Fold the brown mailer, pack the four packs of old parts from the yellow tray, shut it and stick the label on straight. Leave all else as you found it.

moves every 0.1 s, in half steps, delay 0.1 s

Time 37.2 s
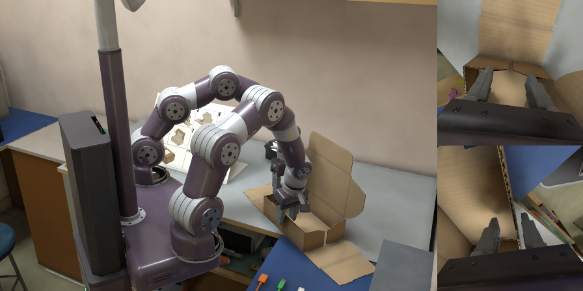C526 R553700535491597521410501457040e525587495 L559698567501600501590499544059e506596559

R526456457491520500496
R550478441488530501500 L495518498
R566494431487536501500
R573500425484538497500
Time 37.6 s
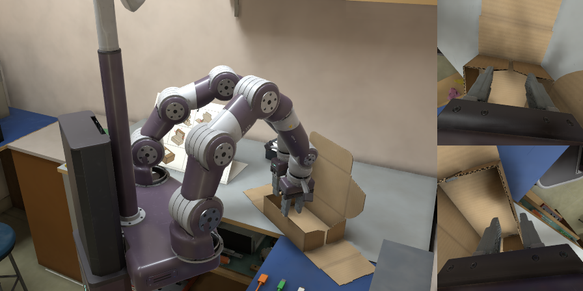C526 R560692525494598516404499472036e526584489 L559698567501600501590499544059e506596558

R574500423484540497495
R574500421484540497500
R574500423484540497495
R568508425486546498500
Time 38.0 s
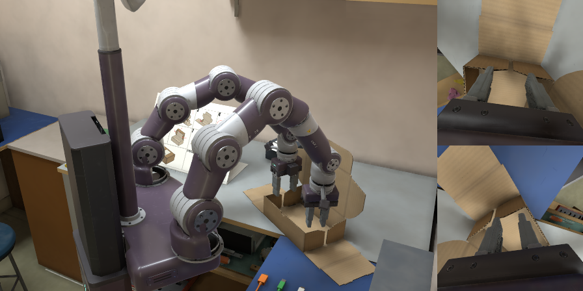C526 R576692509499600507400498501026e534587484 L559698567501600501590499544059e506596558

R561514427490554498491
R554524432494564499500
R547532433496572498492
R544536434498576499500
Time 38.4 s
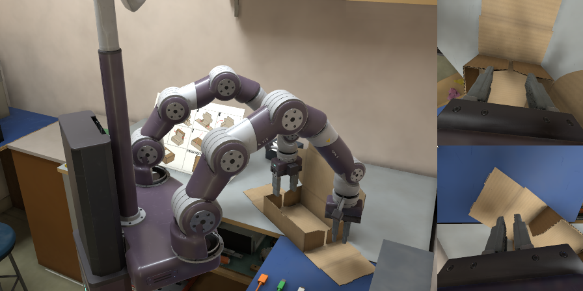C526 R587695496499600501407499537017e540591480 L559698567501600501590499544059e506596558

R544536436498576499492
R542538440498574499500
R537540446499568497500
R524546467499542497500
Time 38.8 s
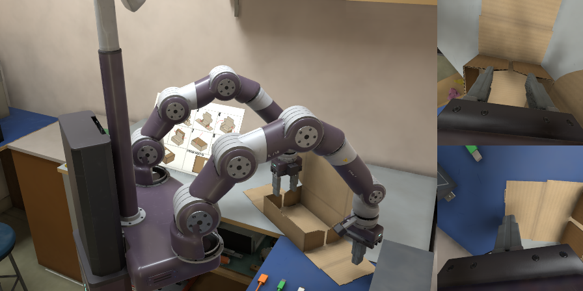C526 R597704483499600501440499580000e548598474 L559698567501600501590499544059e506596558

R509550484
R502540495
R498526499
R499520502
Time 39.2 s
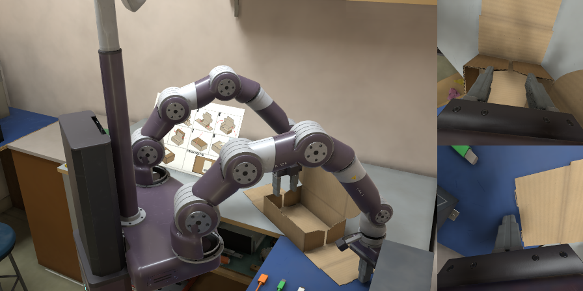C526 R600714478500600500456500590000e553606472 L559698566501600501590499544059e506596558

R499518502
hold
R500512500
hold
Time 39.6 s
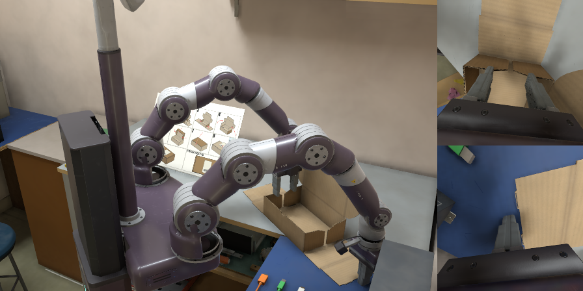C526 R600716478500600500456500590000e554608472 L559698566501600501590499544059e506597558

hold
R496506514
R491500525500502500500
R490500522
R495498511
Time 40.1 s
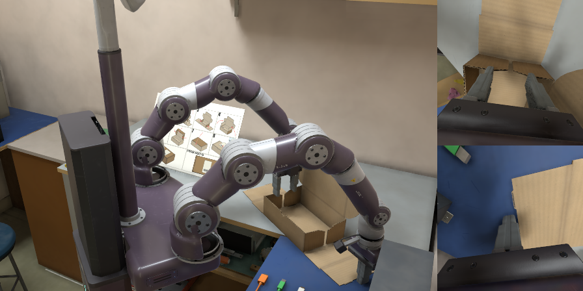C526 R599716480500600499457500590000e554607474 L559698566500600501590499544059e506596558

R498492505
R497484507503500499500
R495468511
R491458516
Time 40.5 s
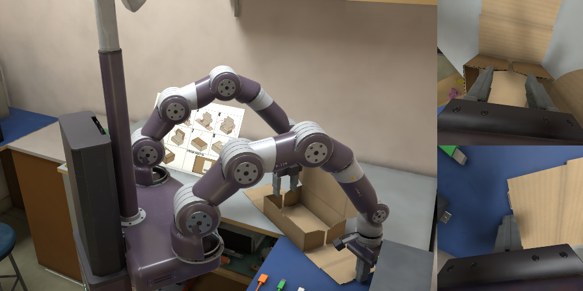C526 R599714480500600500457501590000e553606474 L559698566500600501590499544059e506596558

R488454521
R486458527
R484462532
R481468538
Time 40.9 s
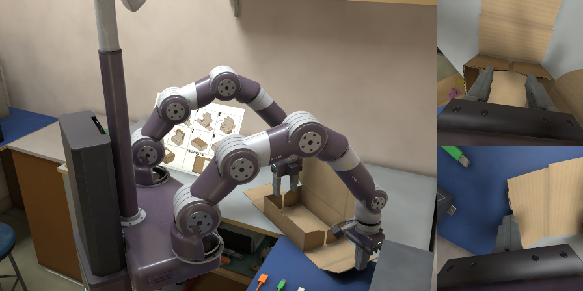C526 R598704484501600500456501590000e548598476 L559698566501600501590499544059e506596559

R479476541
R477486547
R476500549
R479512548
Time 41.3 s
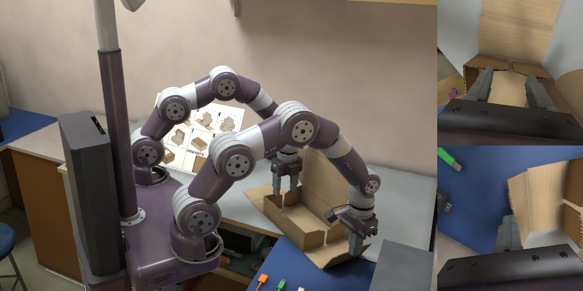C526 R594698492501600500457501590000e544595480 L559698566501600501590499544059e506597559

R491524535
R500522524
R499496522
R493464525500500500514
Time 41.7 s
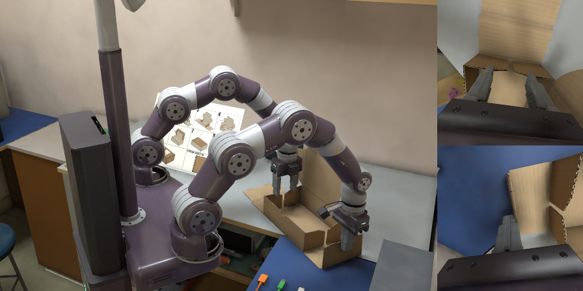C526 R592703498500600500457500590000e545597483 L559698566501600501590499544059e506596558

R485452533
R482456540501500498533
R480466546
R476478549502500501518
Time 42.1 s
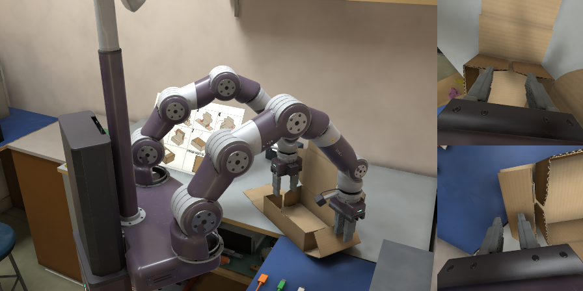C526 R590695504501600500457501590033e541593485 L559698566501600501590499544059e506596558

R475492552
R474506554502500501503
R475520552
R478526545
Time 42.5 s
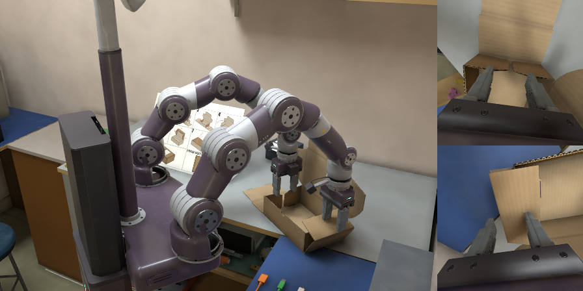C526 R585693515501600500457500590053e538592490 L559698566501600501590499544059e506596558

R486516527
R493506510500500500500
hold
hold
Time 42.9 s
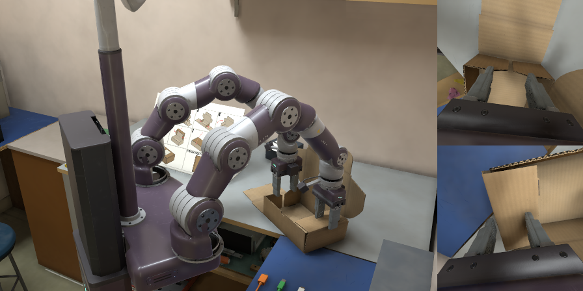C526 R582696521501600500457500590054e537594494 L559698566501600501590499544059e506596558

R499510506495498498500 L493518501499500502503
R498520510490498493500
R500524511489498486500
R501524507490498483500
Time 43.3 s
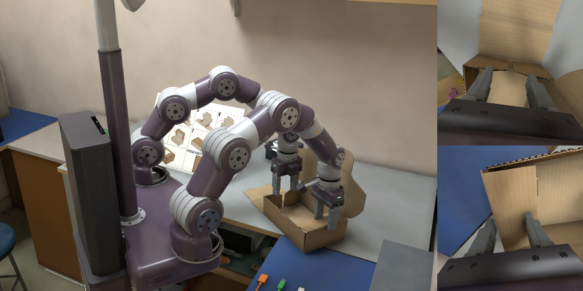C526 R582699522504600496456506590054e537596497 L559697566501600501590499544061e506596558

R503522503494498480500
R504518502496498479500e492498514 Le505512502
R504518500496496479500
R506524496498496479500 L493518501499500502503
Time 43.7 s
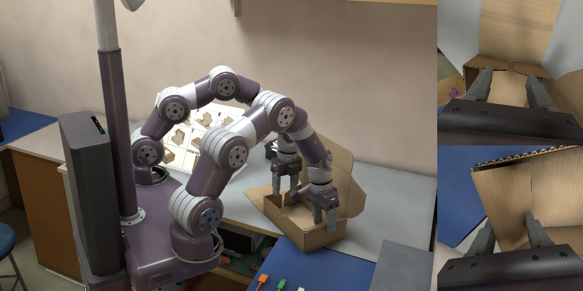C526 R583702523517598491456515589054e535596499 L559697566501600501590499544061e506597558

R507528494502498481500
R509532495504496482500
R510536493507496484500 L496520500
R511540490509496484500
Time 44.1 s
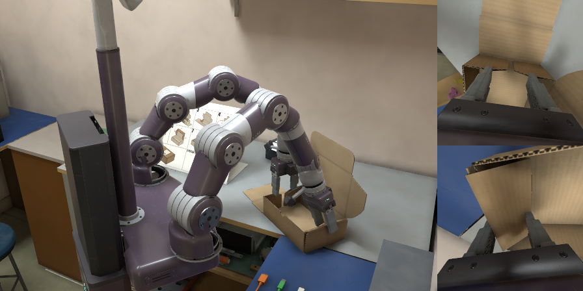C526 R584702522534594491457524587055e532595500 L559697567501600500590499544063e506597559

R513544486510496487500
R508498501500502504500 L507504499
L507502499500500500500
hold
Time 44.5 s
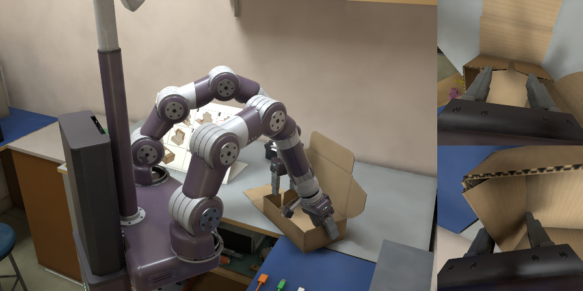C526 R586705522541591494457525587054e530597499 L559697567500600501590500544064e506597559

R498498499500500500500
L496506500
R499500497
R500504496 L494512499
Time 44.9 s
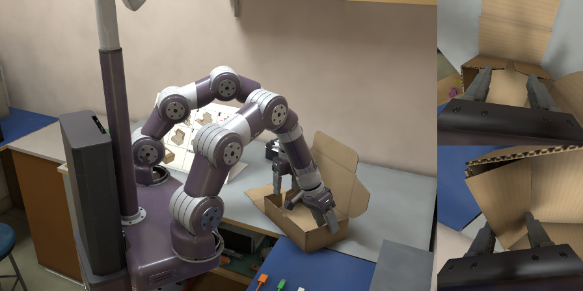C526 R586703522539592493457525587054e530595499 L560697567500600501590499544064e506597558

R501508494502498501500 L491518500
R501514494504498502500 L489524500497498501500
R498514495 L489528500
hold
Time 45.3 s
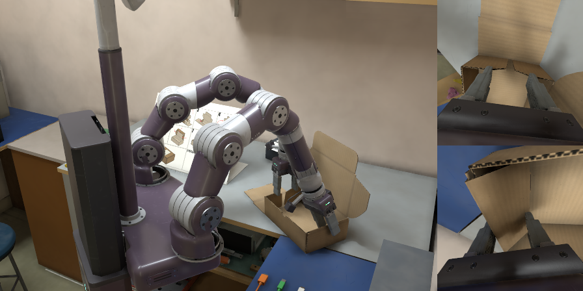C526 R586704521539592495457523587054e531596499 L560697567501600500590499545063e506597559

R500504500
R500502500500500500500
R500500500
R503500499501498498500
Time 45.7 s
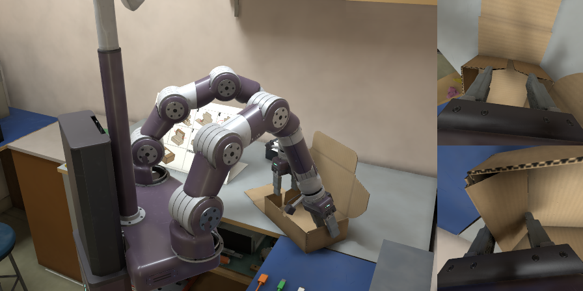C526 R586706521539592495456523587054e532597499 L560697567501600500589499545062e506597559

R507506494502498490500
R511512490505496483497
R511512490507494479500
R510510491507494479494
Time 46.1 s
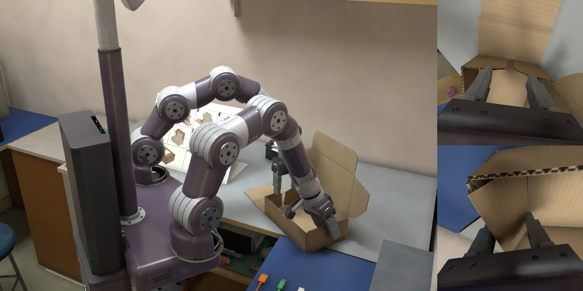C526 R587707520545589498456523587052e530599497 L560697567501600500589499545062e506597559

R510508493509494480500
R510506493508496482474
R505508494505498489500
R500510500500498496490
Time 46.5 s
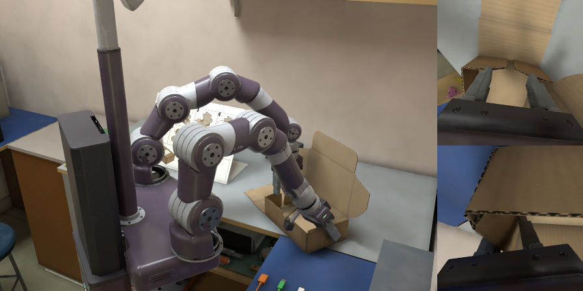C526 R589708519558581508456523587025e522607489 L560697567501600500589499545063e506597559

R498508499496500498490 L490528498
R497508501495502498497
R497514501
R497524501
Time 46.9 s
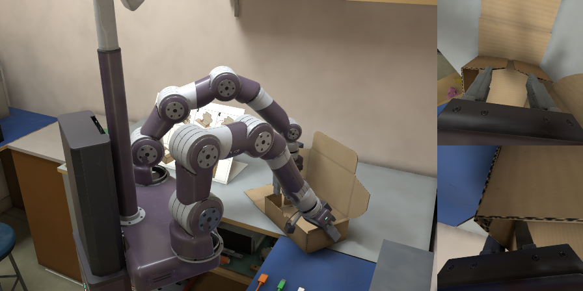C526 R589708519558581510456521587022e521608488 L560697567501600501589499545063e506597559

R497526501
R497528501
R498520504495500498497
hold
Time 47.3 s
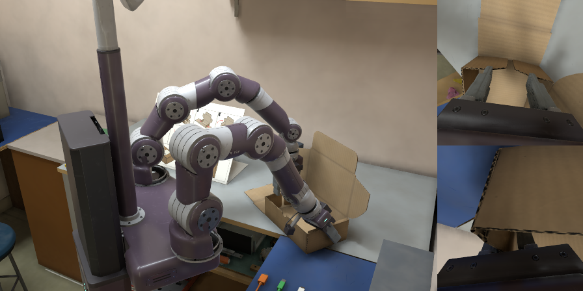C526 R589710518559581509456522587024e521609488 L560697567501600501590499545062e506597559

R497516503495500498496
hold
hold
R497520501
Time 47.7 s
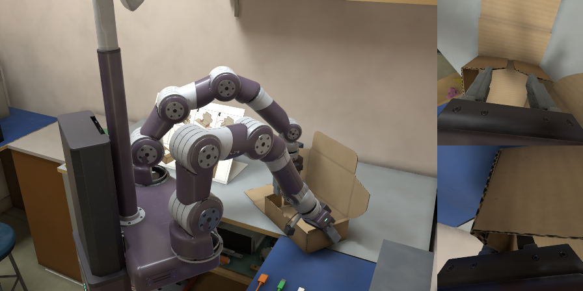C526 R589710518559580509456523587024e521609489 L560697567501600501590499545062e506597559

R501524498
R502526496
R502530495
hold
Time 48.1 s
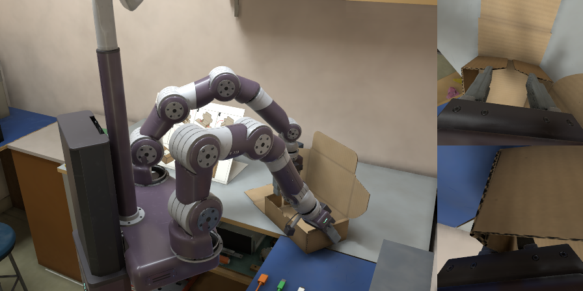C526 R589710518559580509456522587024e522610488 L560697567501600500589499545063e506597559

R502530495494500499510
hold
hold
R503524499
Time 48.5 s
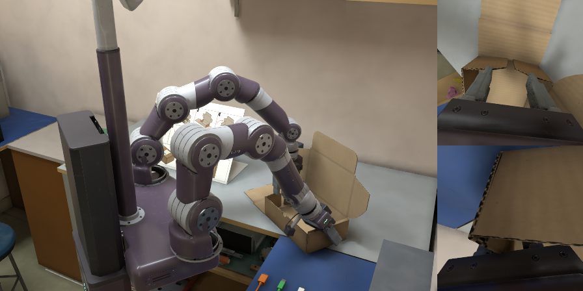C526 R589711518557582507456523587034e523609489 L560697567501600500589499545062e506597559

R502522501500500496500
R502522501
hold
R502522501501500494495
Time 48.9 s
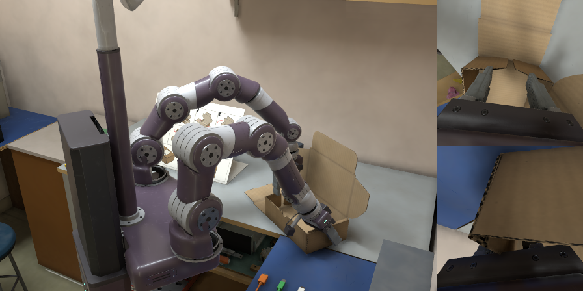C526 R589711518557582507455523586034e523609490 L560697567501600500589499545062e506597559

hold
hold
R505520498501502492497
hold
R505520498499502493490
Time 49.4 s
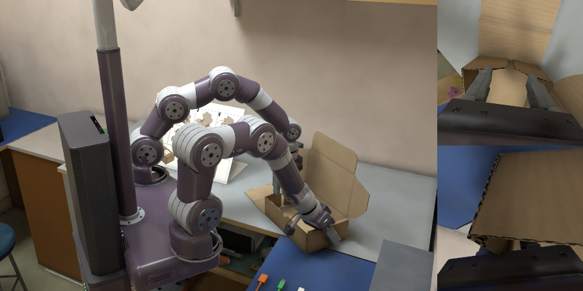C526 R589711518556582508455523586029e523609490 L560697567501600500589499545062e506597559

R505520498499502493490
R504522502500500491504
hold
R503520499
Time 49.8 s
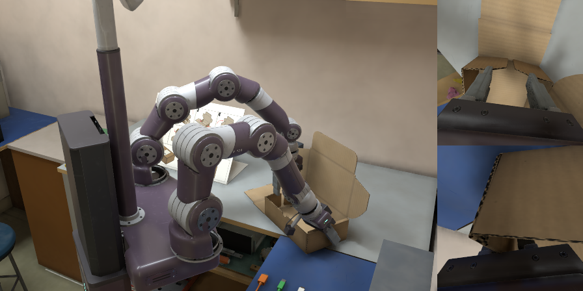C526 R589712518556582507456522587029e523609490 L560697567501600500589499545062e506597559

hold
hold
R500516500 L496524489
R499514502 L498522484
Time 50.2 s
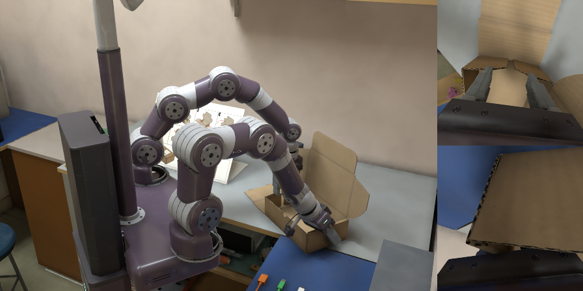C526 R589712518557582507456524587029e523609490 L560697567501600500589499545062e506597559

L498512486
L492500494499498502494
L478484505499484502500
L469468521498468499482
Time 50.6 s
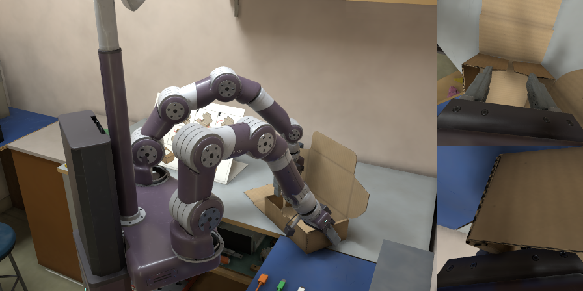C526 R589712518557582507456524586029e523609490 L560697565500600500589500545059e506597558

L458474540499448497500
L451492557500432500486
R498514499 L452506564499424502500
L457514566499424502491
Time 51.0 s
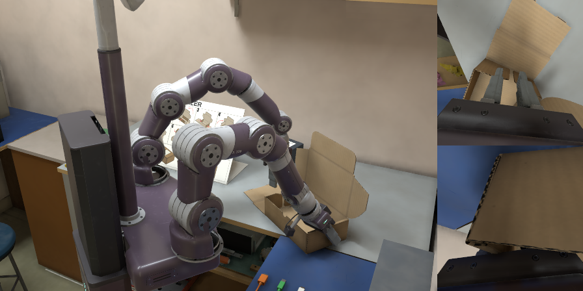C526 R589712518557582507456524586029e523609489 L550693575501600499562500579027e498590564

L466524570502424501500
L472534573502424501492
L476538575502424501500
L476538573501424503491
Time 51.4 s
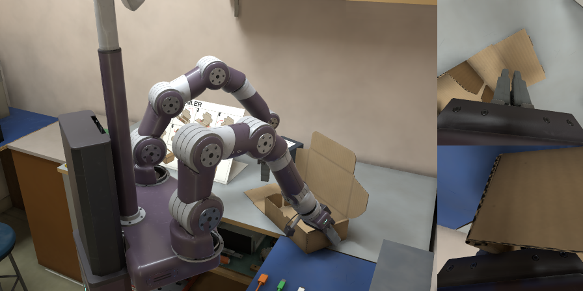C526 R589712518557582507456524586029e523609489 L543699591501600499509501600009e498594573

L477540571502424501500
L481542564502430501500
L488548541502456501500
L495554517
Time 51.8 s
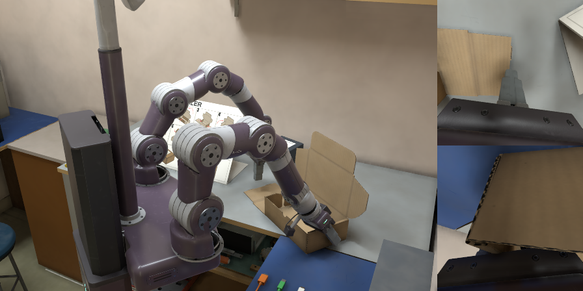C526 R589712518557582507456524586029e523609489 L539708605500600499457501590000e499601582

L498544504
L500528500
L501520498
L501520498
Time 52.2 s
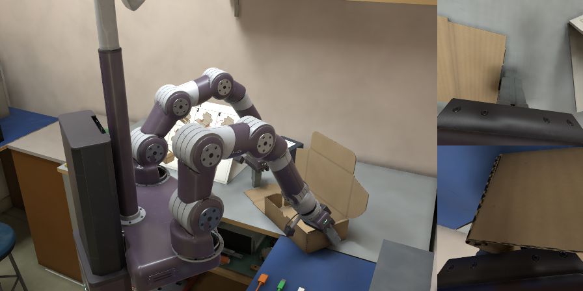C526 R589712518557582507456524586029e523609490 L539716607500600499455500589000e501605584

hold
hold
L498520499
hold
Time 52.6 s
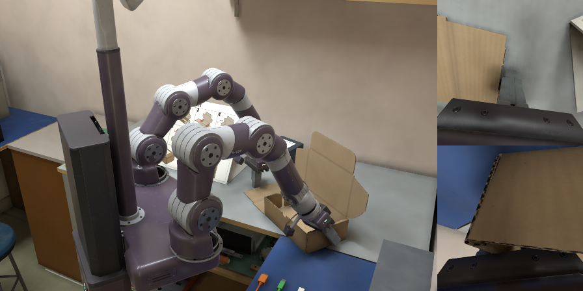C526 R589712518558582507456524587029e523610490 L539716607501600500455500589000e501605584

L499520497
L503514488499500502500
L504508480
L505506478497500501500
hold
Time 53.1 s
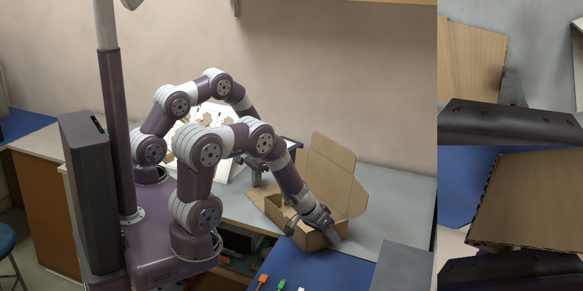C526 R589712518557582507456524586029e523609489 L539716605500600500454500589000e501605582

L501500492
L501492494
L502474490
L506460485
